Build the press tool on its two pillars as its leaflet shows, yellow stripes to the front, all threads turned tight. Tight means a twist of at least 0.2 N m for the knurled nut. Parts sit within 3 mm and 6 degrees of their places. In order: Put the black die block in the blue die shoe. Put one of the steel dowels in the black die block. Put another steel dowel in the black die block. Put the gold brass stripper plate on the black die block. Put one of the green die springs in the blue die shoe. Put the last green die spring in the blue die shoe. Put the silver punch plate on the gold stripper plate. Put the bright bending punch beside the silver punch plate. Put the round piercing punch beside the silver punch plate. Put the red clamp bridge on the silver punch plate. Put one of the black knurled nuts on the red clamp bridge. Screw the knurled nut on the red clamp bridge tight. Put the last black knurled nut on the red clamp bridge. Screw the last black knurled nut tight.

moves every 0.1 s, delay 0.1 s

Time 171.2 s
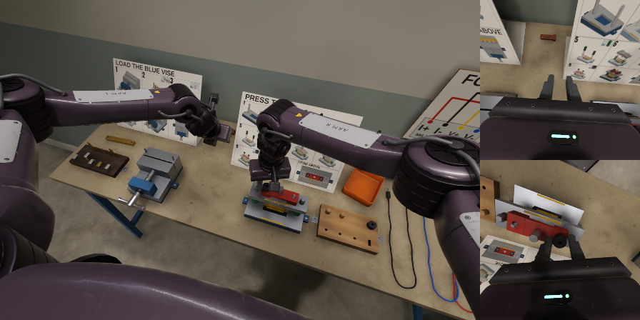C552 R525653342501600500402501482033e570558290 L488641387518584551594500467024e413553318

R500498499500449500500
R501498498500449500500
R502499498500450500500e493486502
R501499498500450500500
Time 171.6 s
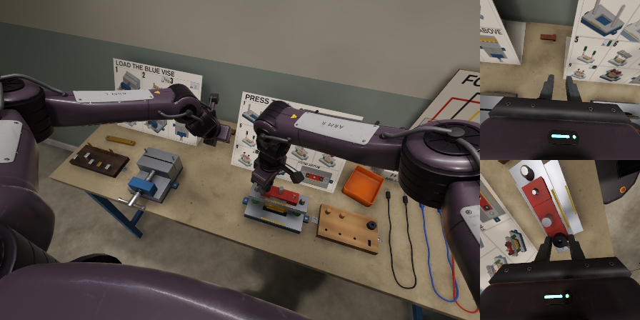C552 R525653342501600500444500417033e568552291 L488641387518584551594500467024e413553318

R500498498499449500500
R501499498499449500500
R501499498500450500500e495497500
R501499498500450501500e500504500
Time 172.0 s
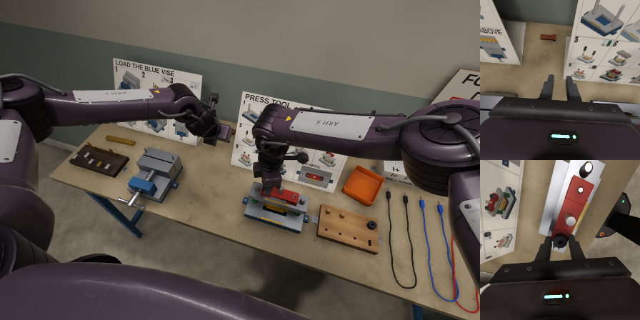C552 R525652342501600499519499402033e565545291 L488641387518584551594500467024e413553318

R502499498500450501500e499503501
R501499498500449500500e496501500 Le501502501
R501499499500449500500e496502502
R500499498500449500500e497501500
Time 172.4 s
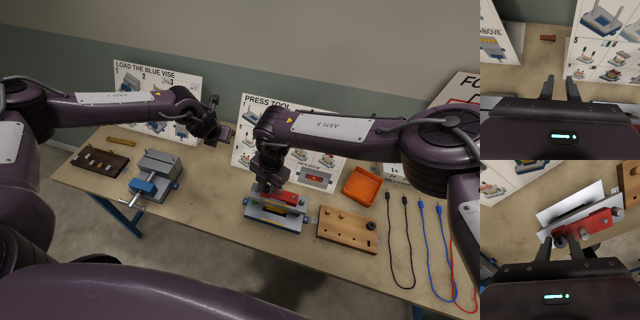C552 R524653342501600500583499444033e566545291 L488641387518584551594500467024e413553319

R500497499500450500500e496500500
R500499498500449500500e496501501
R501499498500451500500e498504500
R502499498500467500500
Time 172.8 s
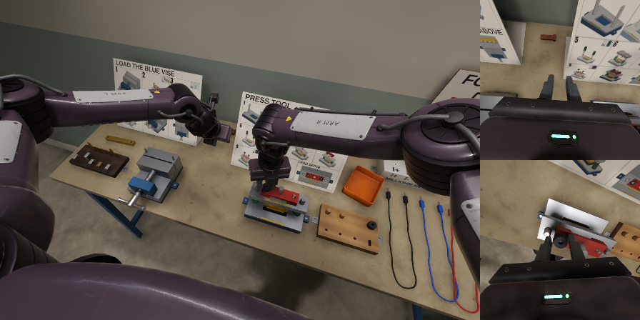C552 R525652342501600500598499518033e566545291 L488641387518584551594500467024e413553318

hold
R500500498500498500500
hold
R501499498500500500467
